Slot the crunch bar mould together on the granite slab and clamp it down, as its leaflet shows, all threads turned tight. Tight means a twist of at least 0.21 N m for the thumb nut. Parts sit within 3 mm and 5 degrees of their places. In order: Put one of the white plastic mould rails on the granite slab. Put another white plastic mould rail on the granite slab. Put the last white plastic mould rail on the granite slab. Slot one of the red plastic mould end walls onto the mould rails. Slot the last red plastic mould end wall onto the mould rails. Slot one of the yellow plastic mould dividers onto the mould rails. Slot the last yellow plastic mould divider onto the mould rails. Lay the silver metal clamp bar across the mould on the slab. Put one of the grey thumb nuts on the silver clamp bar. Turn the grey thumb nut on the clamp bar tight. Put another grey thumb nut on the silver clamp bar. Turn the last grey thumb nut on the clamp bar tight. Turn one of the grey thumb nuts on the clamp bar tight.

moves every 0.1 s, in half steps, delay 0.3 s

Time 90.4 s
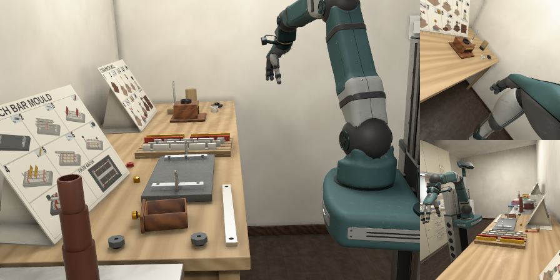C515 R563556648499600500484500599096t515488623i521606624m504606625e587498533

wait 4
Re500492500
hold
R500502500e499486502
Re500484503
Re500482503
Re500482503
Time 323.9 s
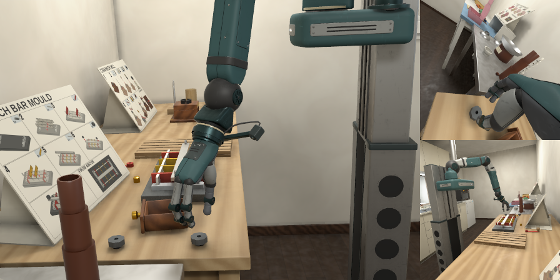C515 R495592437500600500436500423040t515519624i524575625m506574625e531457487

hold
hold
R500506500
R502514501
R502524501
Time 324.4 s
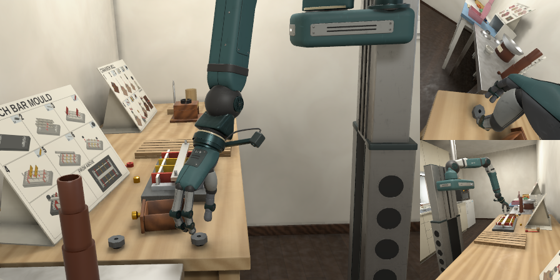C515 R495594437500600500436500423040t515519624i524575625m506574625e530459486

R502532501
R500530500
R500522500
R500510500
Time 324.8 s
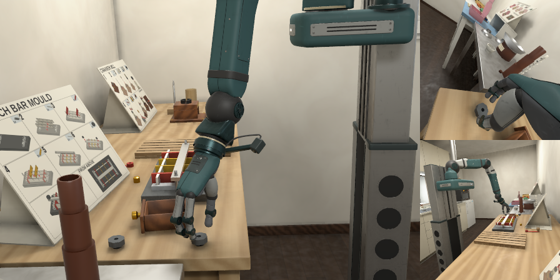C515 R495598437500600500436500423040t515519624i524575625m506574625e530462486

hold
hold
Rt500504500i500495500m500495500
hold
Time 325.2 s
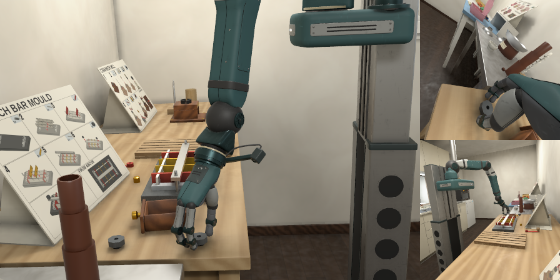C515 R495602437500600500436500423040t515519624i524575625m506574625e530467486

Rt500504500i500495500m500495500
Rt500503500i500495500m500495500
Rt500503500i500495500m500495500
Rt500503500i500495500m500495500
Rt500499500i500495500m500499500
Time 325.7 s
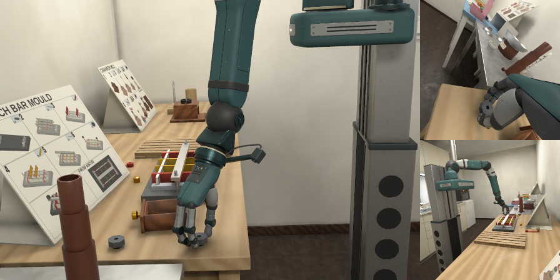C515 R495602437500600500436500423031t515523624i524569625m506569625e530467486

Ri500495500
Rt500501500i500499500m500498499
Rt501509499i499498499m500495498
Rt501515497i499496498m500493497
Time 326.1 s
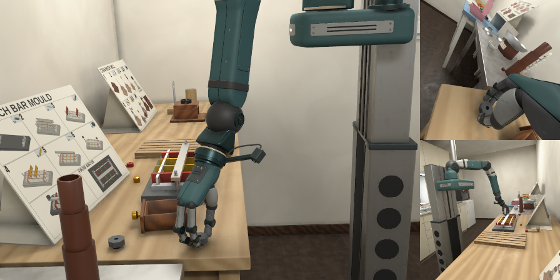C515 R495602437500600500436500423027t515523624i524564626m506566626e530466486

Rt501515496i499495498
Rt501515496i499494498m499492497
Rt501514497
Ri499493498
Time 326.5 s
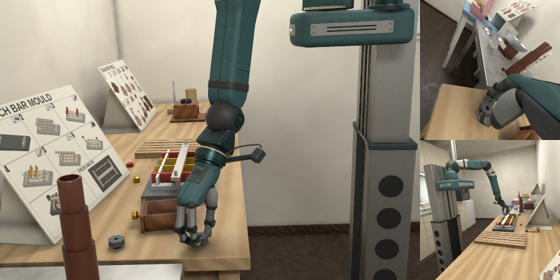C515 R495602437500600500436500423025t515524624i524563625m507565625e530466486

Rt500514497
Rt500515496
hold
R502496501t501516496m500491497
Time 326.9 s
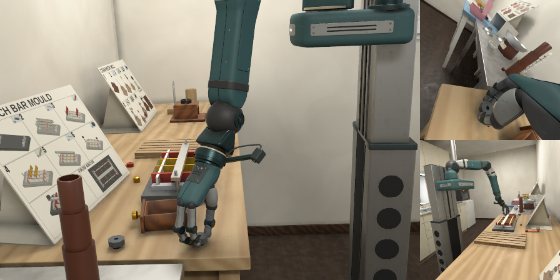C515 R495602437500600500436500423024t516525624i523563625m506565625e530467486

R500488500
R500472500
R500454500
R499432502
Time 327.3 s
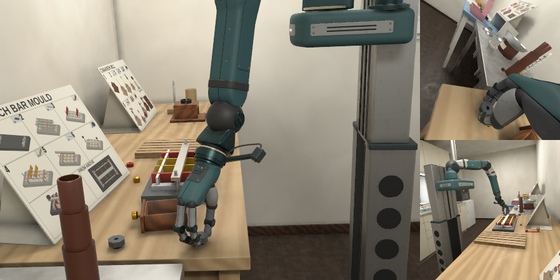C515 R495601437500600500436500423024t515525624i524563625m506565625e530466486

R499416504
R494418522501504498500
R487430545501508498500
R479450572500512500500
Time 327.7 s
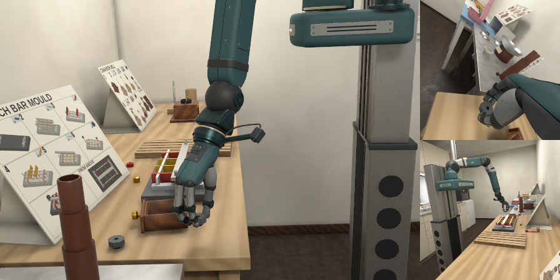C515 R495589437500600499436499423024t515525624i524563625m506565625e531457487

R472466595500518500500
R469474606501520498500
R469476608501520498500
R469476611500522500500
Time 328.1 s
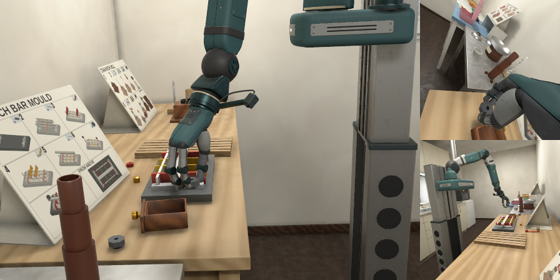C515 R492575449500600499431499428024t515525624i524563625m506565625e530441493

R470476610500524500500
R472476608501522498500
R473478601503522500500
R480484578500516500500
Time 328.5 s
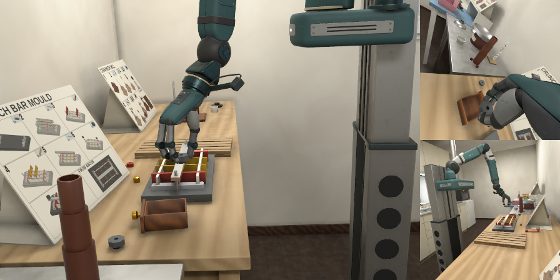C515 R485570473500600499419499441024t515525624i524563625m506565625e525433505

R486490552500512500500
R492496527
hold
hold
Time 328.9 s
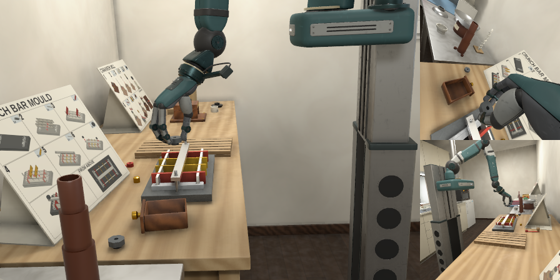C515 R481566491500600499412500453024t515525624i524563625m506565625e521427516

hold
hold
R499514502
R499532502t500516496
R500548500500500500500
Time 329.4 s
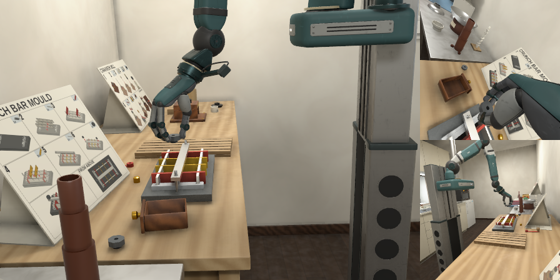C515 R481565493500600500411500454024t515525624i524563625m506565625e521427518

R500558500
R500552500
R500538500
R500524500
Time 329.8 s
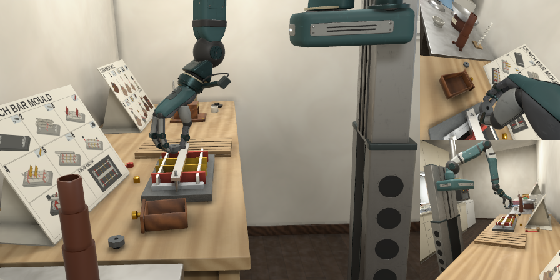C515 R480573493500600500411500454024t515525624i524563625m506565625e518432517

R500514500
R500506500
hold
hold
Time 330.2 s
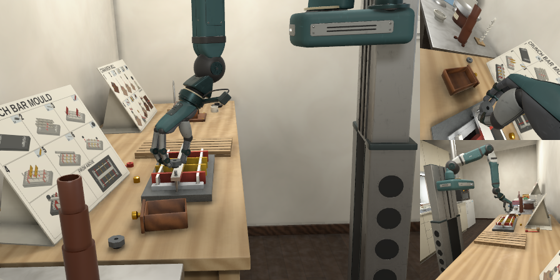C515 R480581493500600500411500454024t515525624i524563625m506565625e514441515

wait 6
R501502498
hold
R501504498
R502504501
R502506501
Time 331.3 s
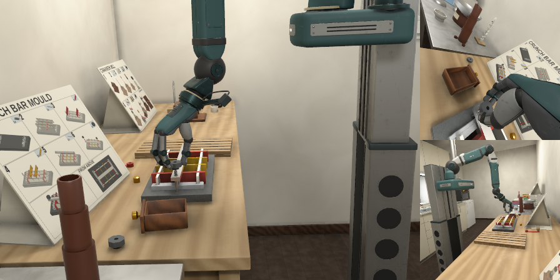C515 R480582493500600500411500454024t515525624i524563625m506565625e514442515

R500506500
R500506500
R500506500
hold
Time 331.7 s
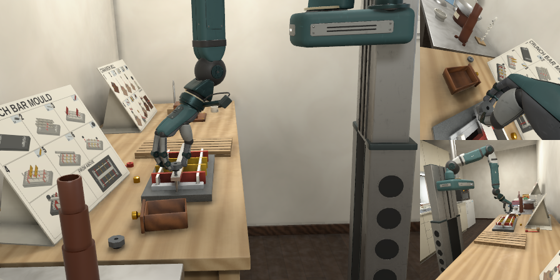C515 R481583493500600500411500454024t515525624i524563625m506565625e513443515

hold
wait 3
R500504500
R500506500
R502504501
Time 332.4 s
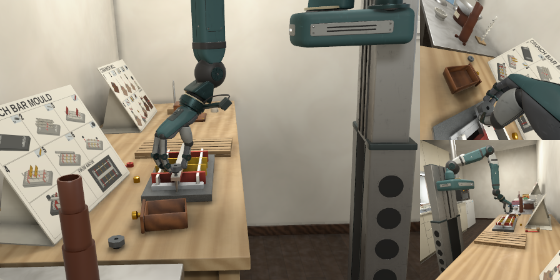C515 R480584493500600500411500454024t515525624i524563625m506565625e513444514

R502502501
hold
hold
hold
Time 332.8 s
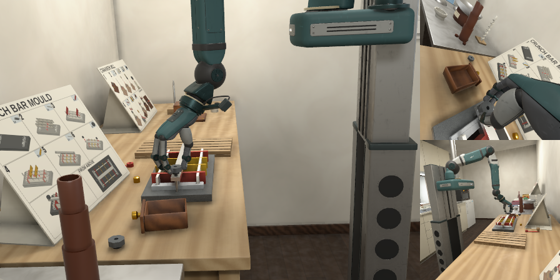C515 R480585493500600500411500454024t515525624i524563625m506565625e513444514

Rt500508498i500497499m500495498
Rt499500500i500499500m500499500
Rt500498500i500502500m500502500
Rt500496500i500504500m500504500
Rt500493500i500510500m500509500
Ri500511500m500509500
Rt500498500i500507500m500505500
Ri500502500
Rt501502500m500499500
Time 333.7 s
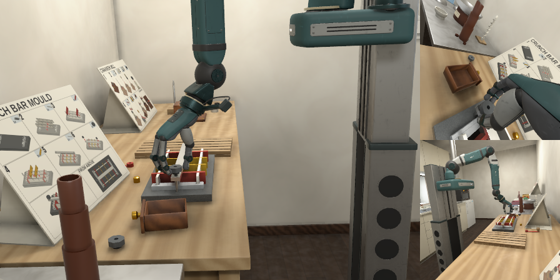C515 R481585493500600500411500454037t515519624i524570625m506572626e513445514

hold
hold
hold
R502500501
R502500504
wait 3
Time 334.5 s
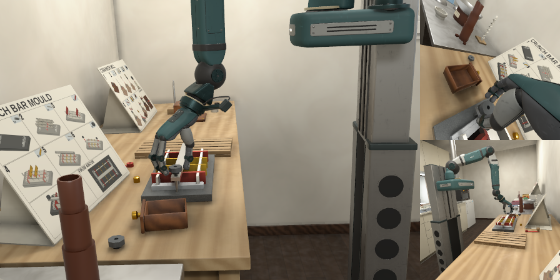C515 R481585493500600500411500454040t515519624i524574625m506574626e513445514

hold
R500502500
hold
R500500500
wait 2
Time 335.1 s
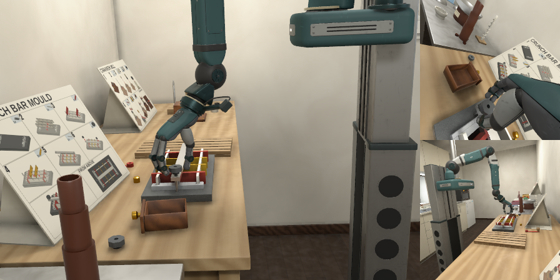C515 R481585494500600500411500454040t515520624i524574625m506574626e513445514

R519500482500492500500
R533500465500488500500
R526500483
R512500511500500500500
R497500521500504500500
R486500522500506500500
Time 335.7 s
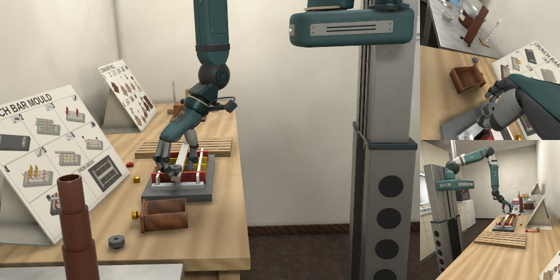C515 R484585490500600500413500450040t515520624i524574625m506574626e514445511

R483500525500508500500
R486500531500508500500m499495499
R491500532500508500500
R494500532501508498500m500495498
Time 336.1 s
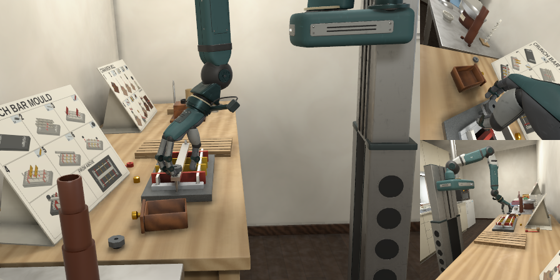C515 R484585492499600500412500452042t515520624i524574625m507578626e514445513

R501500533501508498500m500498499
R499500528500506500500i498493499m500501500
R470502498i498491499
R444502467500498500500i499492499
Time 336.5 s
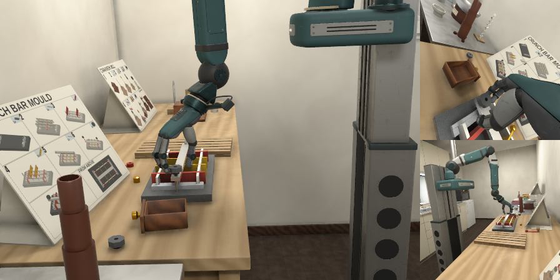C515 R482585498500600500410500457042t515520624i525580626m506573625e512444517

R464500466500496500500i500499500
R503498479500494500500i501502500
R521498482500494500500
R523500480500494500500
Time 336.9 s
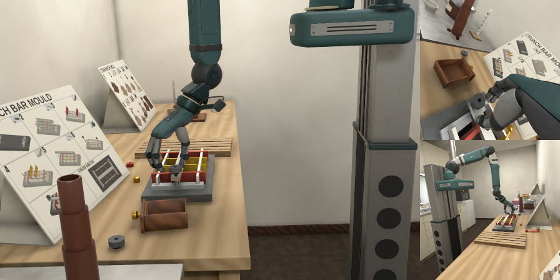C515 R476585498500600500409500458038t515519624i523572625m506574625e511445518

R515500473500494500500t505502500
R508498470500494500500t506503500
R501498469499494502500t506505500
R502500473499494502500t504506500
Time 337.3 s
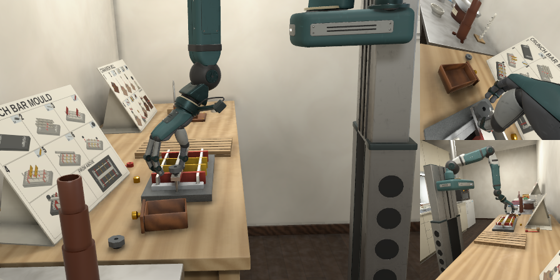C515 R478585493500600500411500454042t511517624i524574625m506574625e512445515

R537500498500496500500t502505500
R567500521t499501500
R543500524t498499500
R498500517500504500500t497498500
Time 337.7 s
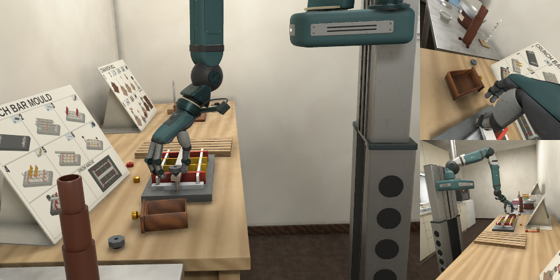C515 R479585488500600500413500450041t517518624i524574625m506574625e514446511

R478502516501506498500
R479500521501508498500
R483500528500508500500
R486500531500508500500m499496500
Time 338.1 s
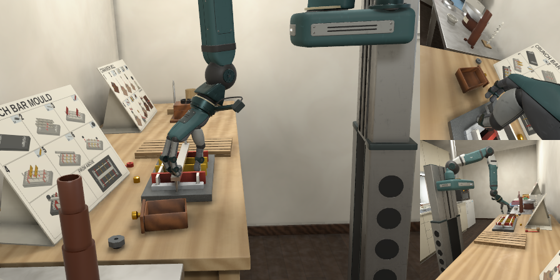C515 R487585491499600500413499450040t516520624i524574625m507576625e514445511

R488500532500508500500m499494499
R492500533500508500500i499498500
R499500534500508500500m500498499
R499502528501506498500i498494500m500501500
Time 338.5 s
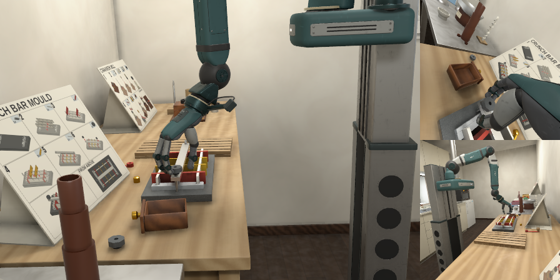C515 R483585495500600500411500454042t515519624i525576625m506577626e513445515

R470502498501502498500i498492500
R444502467500498500500i499492500
R464500466500496500500i500498500
R503498479500494500500i501502500
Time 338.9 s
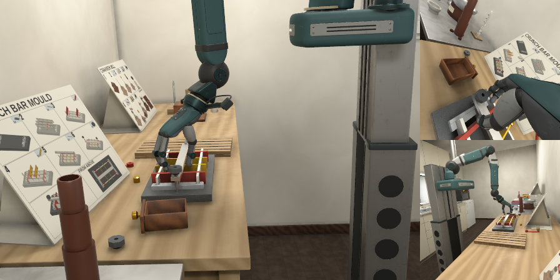C515 R482585500500600500409499459042t515519624i524579625m506573625e511445518

R520496483500494500500
R523498480500494500500t504501500
R515500473499494502500t506502500
R508500470499494502500t506504500
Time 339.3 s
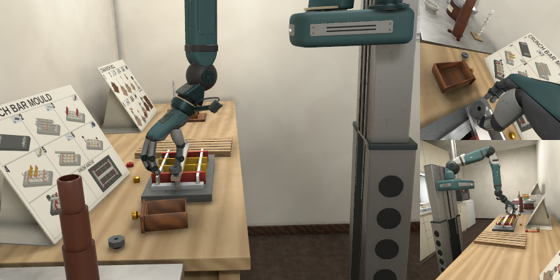C515 R475585495500600500410500457040t511518624i523572625m506574625e511445516

R501500469500494500500t506505500
R502500473500494500500t504506500
R537500498500496500500t501505500
R567500521500496500500t499501500
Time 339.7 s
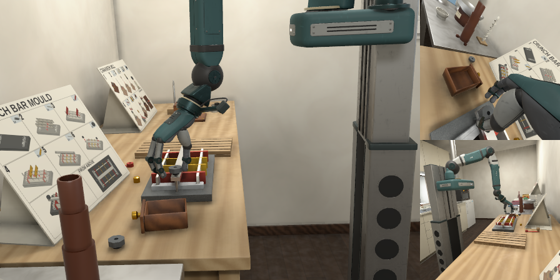C515 R479585490500600500412500452044t515515625i524574625m506574625e513445513

R543500524500500500500t497499500
R498500517500504500500t497498500
R478502516500506500500
R477500523500508500500m500499500
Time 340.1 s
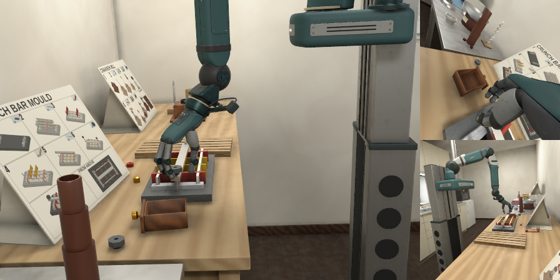C515 R486585489500600500414500449037t518522625i524574625m506574625e515445510

R482500530500508500500t500499500
R486500531500508500500m499496500
R489500530501508498500m499495499
R494500532501508498500m499495499
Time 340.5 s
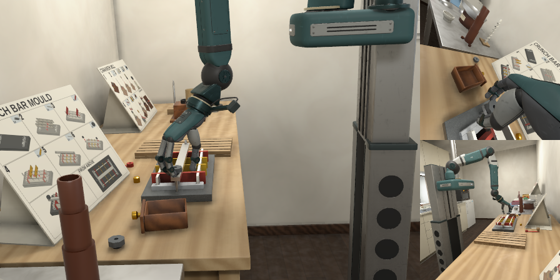C515 R485585492500600500413500451040t515520624i524574625m507577625e513445513

R499500534500508500500i499495499
R505502534500506500500i498493499m500501500
R504502522i498491499
Ri499491499
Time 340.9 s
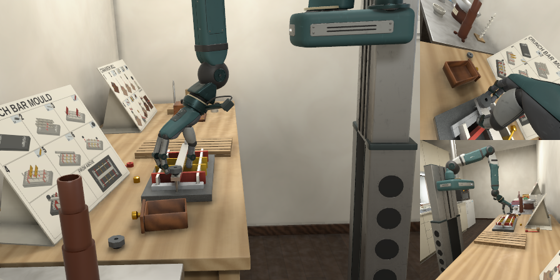C515 R482585498500600500410500457042t515519624i525580626m506574625e512445516

hold
R502500501i500495499
Ri500496500
R502500501500500500500i500497500
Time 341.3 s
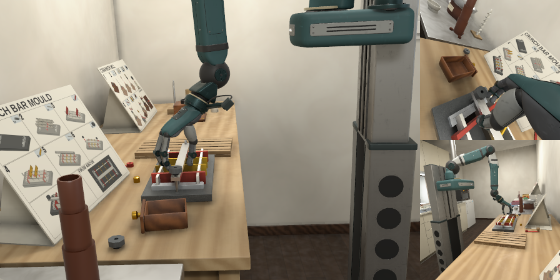C515 R482585502500600500409500459040t515519624i523574625m506574625e511445519

Ri501498500
R501500498i501499500
R494500495i501500500
R466500475
R442500457498498499500i501502500
R466500463500496500500i500503500
